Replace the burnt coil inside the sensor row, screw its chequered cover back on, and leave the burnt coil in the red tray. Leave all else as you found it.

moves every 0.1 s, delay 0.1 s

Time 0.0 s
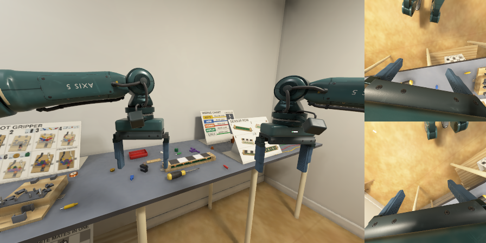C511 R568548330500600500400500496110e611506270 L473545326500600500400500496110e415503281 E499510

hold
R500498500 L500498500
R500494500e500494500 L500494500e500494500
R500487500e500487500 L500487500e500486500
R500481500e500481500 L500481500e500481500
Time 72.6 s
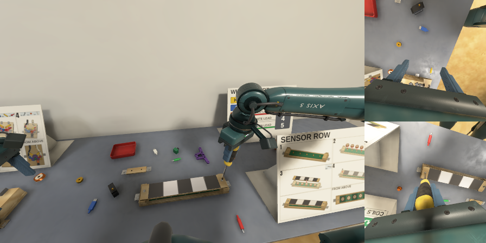C535 R541584321499600501409500458029e612526296 L396580285500600500517500401080e368541217 E492534

R500500500500557500500
R501500500500557500500e498495500
R501500500500557500500
R500500499500557500500
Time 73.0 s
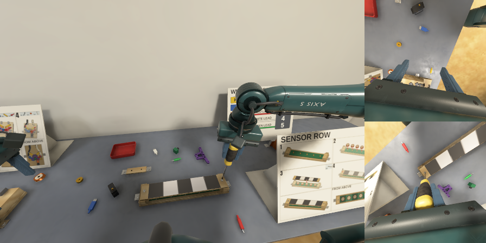C535 R541585321500600501408500539029e612524296 L396580285500600500517500401080e368541217 E492534

R500500499500557500500e498495500
R500500500500557500500
R500499500501557500500
R500500500501557500500e498493499
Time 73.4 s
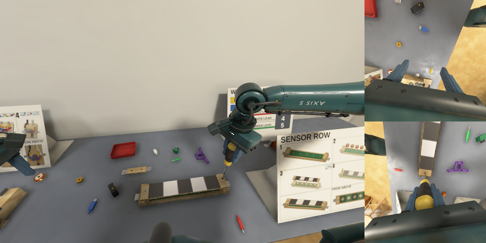C535 R541585320501600501457500591029e611522296 L396580285500600500517500401080e368541217 E492534

R500500500500557500500
R500500500500557500500
R500499500500557500500e498494499
R500499500500556500500
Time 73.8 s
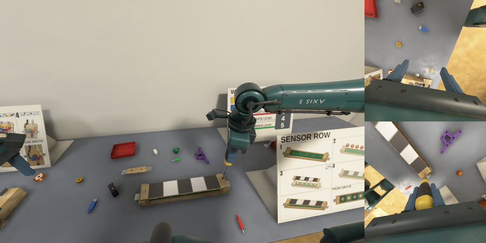C535 R541585320502600500548499588029e610519295 L396580285500600500517500401080e368541217 E492534

R500500500500556500500
R500500500500557500500e498494499
R500500500500557500500
R500500500500557500500
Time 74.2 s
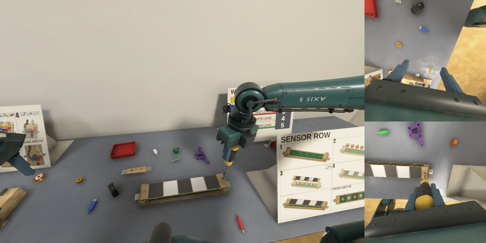C535 R541585320501600499594499534029e610518295 L396580285500600500517500401080e368541217 E492534

R500500500500557500500e499494498
R500500500500554500500
R500499500500543500500
R500500499500529500500
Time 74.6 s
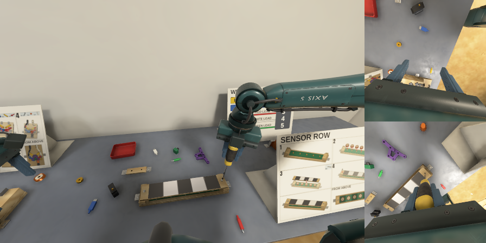C535 R541585320500600499587500451029e610515294 L396580285500600500517500401080e368541217 E492534

R500503500500515500500
R500507500500503499500
R500506500500487499500
R501503500500472499500e499501501
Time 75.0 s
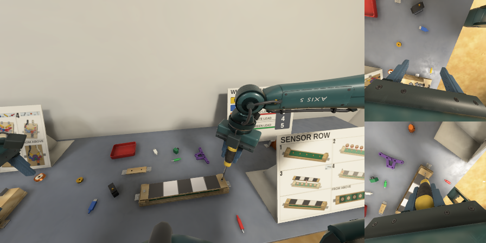C535 R541586320500600499584500446029e610516295 L396580285500600500517500401080e368541218 E492534

R501502500500458500500
R501502500500448499500
R501502500500443499500e500504503
R502502501500442500500
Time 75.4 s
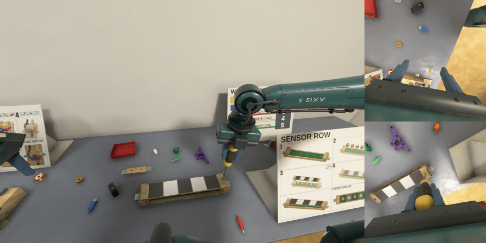C535 R541586320500600498599500512029e610517295 L396580285500600500517500401080e368541218 E492534

R502502501500443500500
R501502501501443499500e500504502
R501502500501442499500
R501502501501442499500
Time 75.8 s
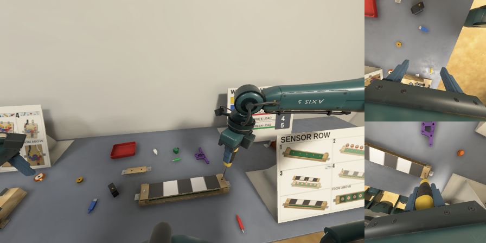C535 R541586320501600499566500575029e610519296 L396580285500600500517500401080e368541218 E492534

R501502501500442499500e501504501
R501502501500442500500
R501502501501442500500
R501502501501442500500e501503500
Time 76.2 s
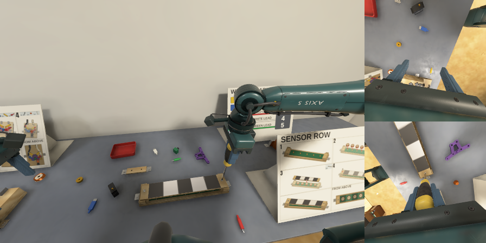C535 R541586320501600500479500598029e611522296 L396580285500600500517500401080e368541218 E492534

R501502501501442499500
R500502501501442499500
R500502501500442500500
R500502501500442500500e502505500
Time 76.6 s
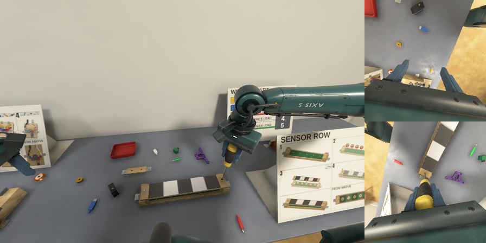C535 R541586320501600501413500550029e612524296 L396580285500600500517500401080e368541218 E492534

R500502501501442500500
R500502501501442500500
R500502501500442500500e502504500
R500502501500442500500
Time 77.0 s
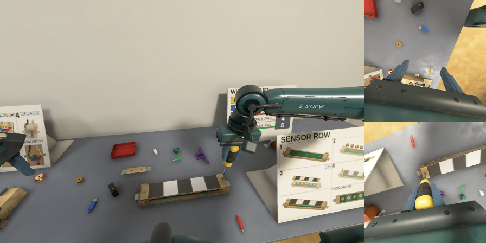C535 R541586320500600501405500469029e612526296 L396580285500600500517500401080e368541218 E492534

R500502500500442500500
R500502500500446500500e501504500
R501502500500466500500
R500502500500486500500
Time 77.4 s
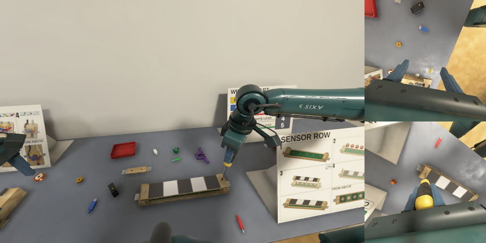C535 R541585320499600500447500415029e613527296 L396580285500600500517500401080e368541218 E492534

hold
hold
R501498500
R501495500500503500500
R500495500500523500500
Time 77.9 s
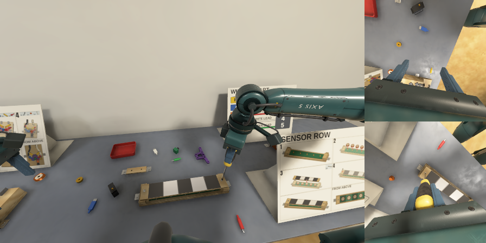C535 R541585320499600500449500414029e613526296 L396580285500600500517500401080e368541217 E492534

R499497501500544500500e500493499
R500499501500554500500
R500500500500556500500
R500500500501557500500
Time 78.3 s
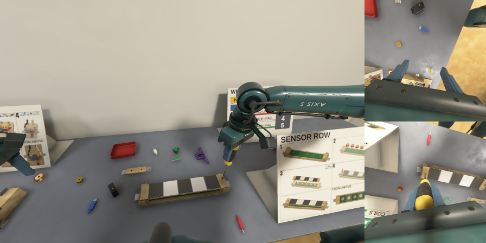C535 R541584321499600501408500461029e612525296 L396580285500600500517500401080e368541217 E492534

R500500500501557500500e499494499
R501500500500557500500
R500500499500557500500
R500500500500557500500e498494500
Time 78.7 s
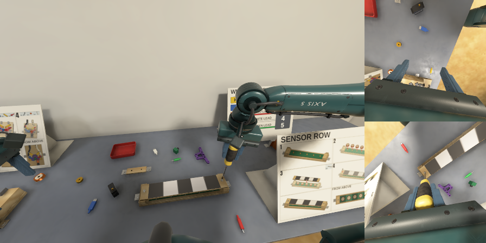C535 R541584321500600502405500532029e612523296 L396580285500600500517500401080e368541217 E492534

R500500500500557500500
R500499500500556500500
R500500500500556500500e498494500
R500500500500557500500
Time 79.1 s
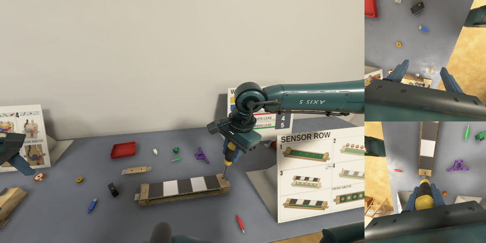C535 R541584320502600501470500595029e611520296 L396580285500600500517500401080e368541217 E492534

R500499500501557500500e499493498
R500499500501557500500
R500500500500557500500e499495499
R500500500500557500500
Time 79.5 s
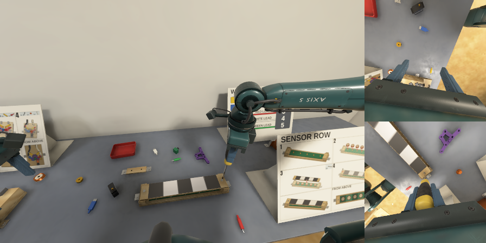C535 R541584320502600500550499586029e610518295 L396580285500600500517500401080e368541217 E492534

R500500499500557500500e499493498
R500500499500556500500
R500499500501556500500
R500500500500557500500e499493497
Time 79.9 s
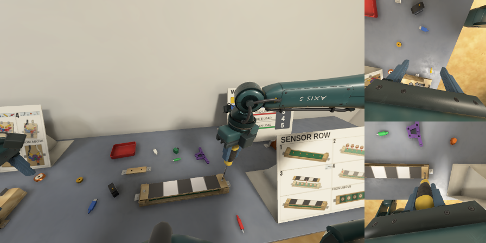C535 R541584320501600499595500531029e610517295 L396580285500600500517500401080e368541217 E492534

R500500500500555500500
R500499500500543500500
R500500500500529500500
R500504500500515500500
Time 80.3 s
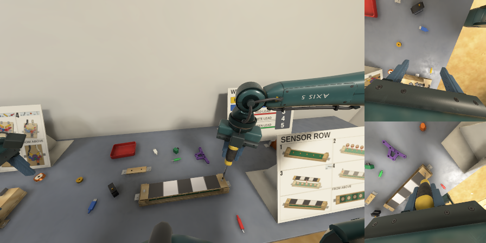C535 R541584320500600499591500458029e610514294 L396580285500600500517500401080e368541217 E492534

R500507500500504500500
R500505500500491500500
R500505500500479500500e499501502
R500505500500463500500e500503502
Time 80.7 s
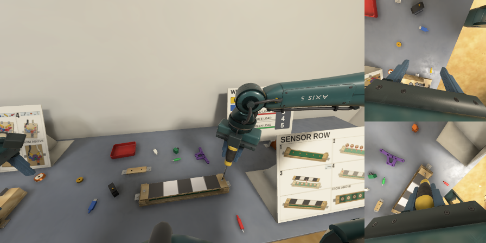C535 R541585320500600499589499454029e609514294 L396580285500600500517500401080e368541218 E492534

R501505500500450500500e501506502
R501505500499444500500e501509503
R501505500499442500500e501508503
R501505500500442500500e501507502
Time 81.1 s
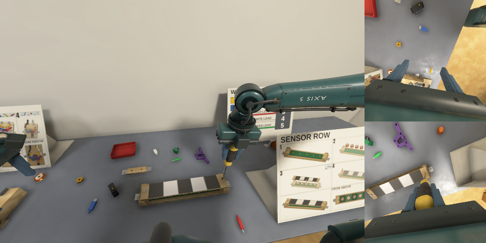C535 R541585321501600499598499522029e610516295 L396580285500600500517500401080e368541218 E492534

R501505500500442500500e501507502
R502505500500442499500e501507502
R502505500500442499500e501507502
R502505500500442499500e501507502
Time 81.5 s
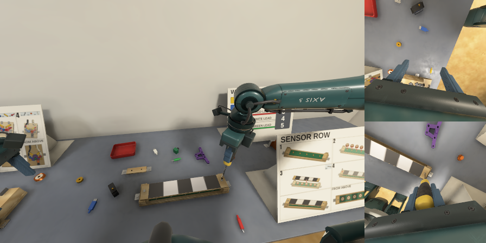C535 R541585320501600500549499587029e610519295 L396580285500600500517500401080e368541218 E492534

R502505501500442499500e501506502
R502505501500442499500e501505501
R502505501500442499500
R502505501500442499500
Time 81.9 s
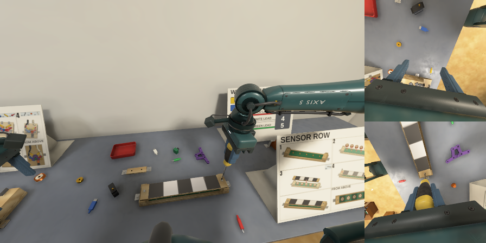C535 R541585320501600501479500598029e611520296 L396580285500600500517500401080e368541218 E492534

R501505501501442499500
R501505501501442499500e501505501
R501505501501442499500e502504500
R501505502501442499500e502505500
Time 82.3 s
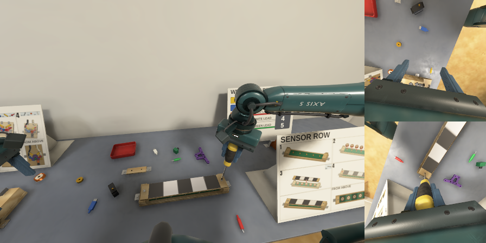C535 R541585320500600501413500550029e612523296 L396580285500600500517500401080e368541218 E492534

R501505502501442500500e502506500
R501505502501442500500e502506500
R501505501501442500500e502506500
R500505501501442500500e503506500
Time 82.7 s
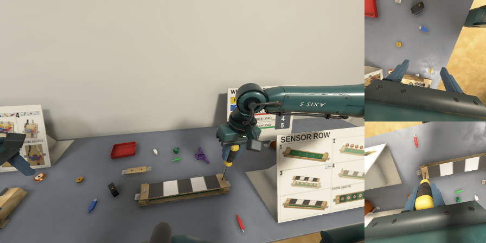C535 R541585320499600500409499459029e612525296 L396580285500600500517500401080e368541218 E492534

R500505501501446500500e501505501
R500505501501466500500
R501505501501486501500
hold
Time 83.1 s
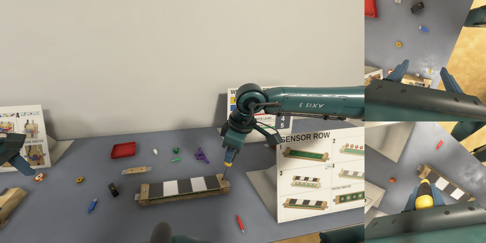C535 R541585320500600500448500415029e612526296 L396580285500600500517500401080e368541218 E492534

hold
R500501502
R500498502501503500500
R500497501501523500500
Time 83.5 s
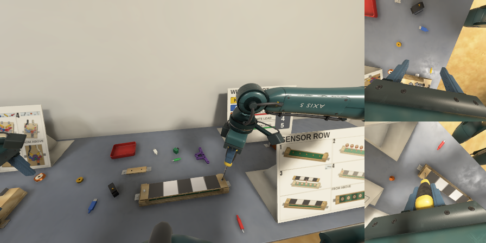C535 R541585320499600500449499414029e613526296 L396580285500600500517500401080e368541218 E492534

R500498499500544500500
R500499500500554500500e498495500
R500500501500556500500
R500500500500557500500e499493499
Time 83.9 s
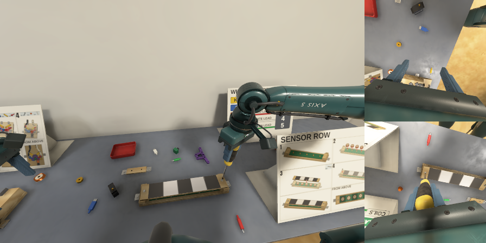C535 R541584320499600501413500451029e612525296 L396580285500600500517500401080e368541217 E492534

R500500499500557500500
R500499500500557500500
R500500500500557500500e498494500
R501500500500557500500
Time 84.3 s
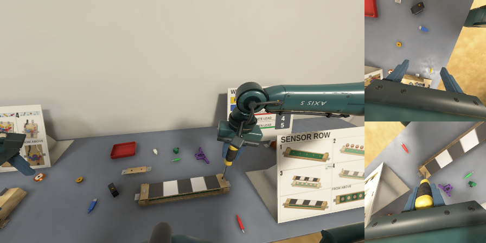C535 R541584320501600501405500532029e612523296 L396580285500600500517500401080e368541217 E492534

R500500500501557500500
R500500500501557500500e499494499
R500500500500556500500
R500499500500556500500e498493499
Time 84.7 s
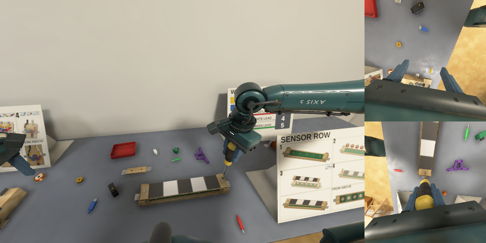C535 R541584320502600501460500592029e611520296 L396580285500600500517500401080e368541217 E492534

R500500500500557500500
R500500500501557500500e498494499
R500500500501557500500
R500499499500557500500e498493498
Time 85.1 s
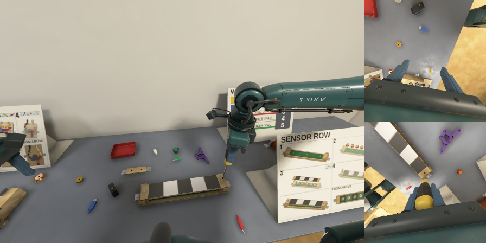C535 R541584320502600500550499587029e610518295 L396580285500600500517500401080e368541217 E492534

R500499500500557500500
R500500500500557500500e499493498
R500500500500556500500
R500500500500556500500
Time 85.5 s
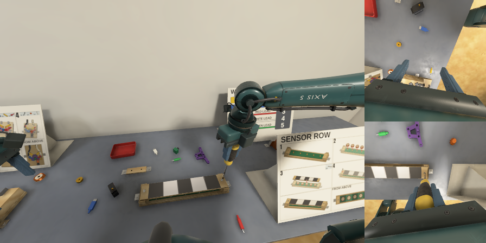C535 R541584320501600499598499521029e609515294 L396580285500600500517500401080e368541217 E492534

R499500500500554500500e498492497
R500500500500543500500
R500500500500530500500
R500503499500515500500
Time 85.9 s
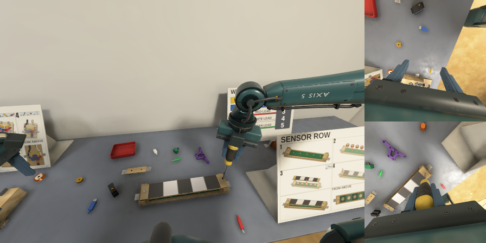C535 R541584320500600498591499458029e609513293 L396580285500600500517500401080e368541217 E492534

R500506499e501507503
R500505500500491500500e503512504
R501503500500480499500
R501502500500464499500
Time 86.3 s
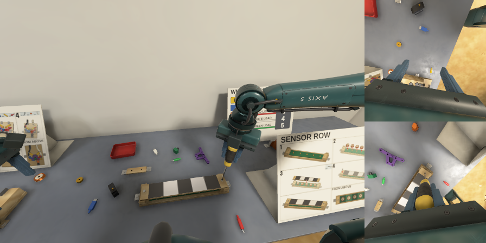C535 R541586320499600498589500454029e610516294 L396580285500600500517500401080e368541217 E492534

R501502500500451499500
R501502501500444500500
R502502501500442500500e499504502
R502502501500442500500
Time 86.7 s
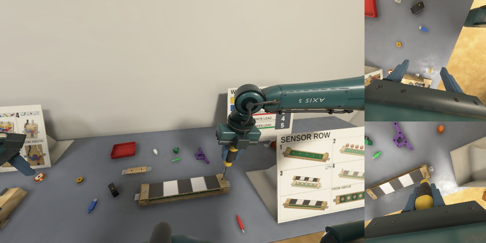C535 R541586320500600498598500522029e610518295 L396580285500600500517500401080e368541217 E492534

R501502500501442499500
R501502500501442499500
R501502501500442499500e500504502
R501502501500442499500
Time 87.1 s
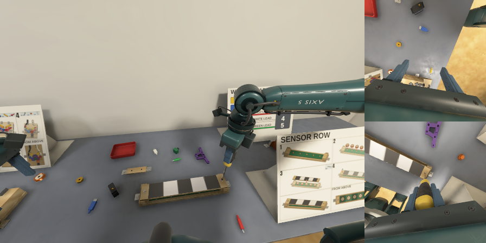C535 R541586320501600499549500587029e611521296 L396580285500600500517500401080e368541218 E492534

R501502501501443499500
R501502501501443500500e501504500
R501502501500442500500
R501502501500442500500
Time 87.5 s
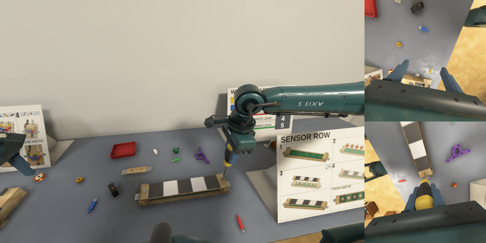C535 R541586320501600500479500598029e611522296 L396580285500600500517500401080e368541218 E492534

R500502501501442500500e501504500
R500502501501442500500
R500502501501442500500
R500502501500443500500
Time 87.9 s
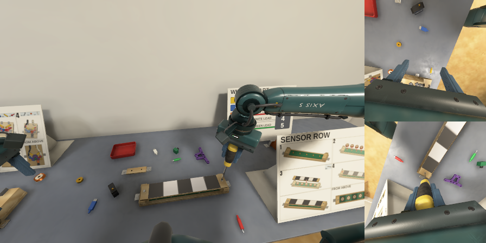C535 R541586320500600501409500541029e612525296 L396580285500600500517500401080e368541218 E492534

R500502501500442500500e501503500
R500502501500442500500
R500502500501442500500
R500502500500442500500e501503500
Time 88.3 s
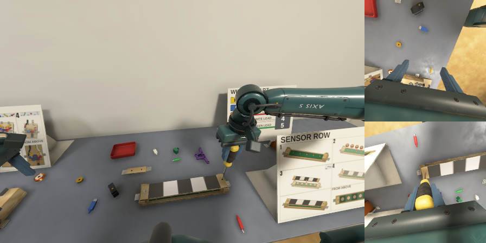C535 R541586320499600501408500460029e613527296 L396580285500600500517500401080e368541218 E492534

R500502500500446500500
R500502500500465500500
hold
hold
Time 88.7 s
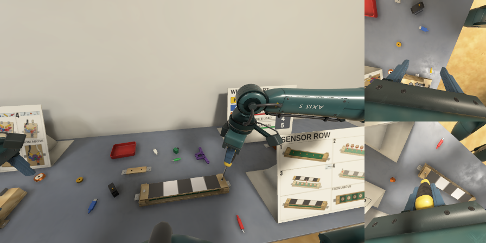C535 R541585320499600500448500415029e613527296 L396580285500600500517500401080e368541217 E492534

hold
R500498501
R500495501500503500500
R500495500500522500500
R500498500500544500500
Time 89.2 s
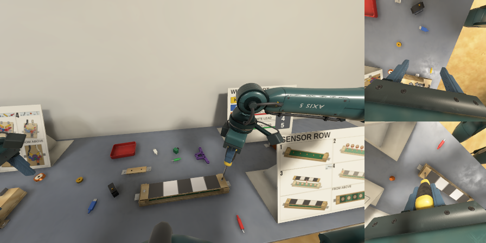C535 R541584320499600500444500417029e613527296 L396580285500600500517500401080e368541217 E492534

R501499500500554500500e499495499
R501500500500556500500
R500500500500557500500e499493499
R500500500500557500500
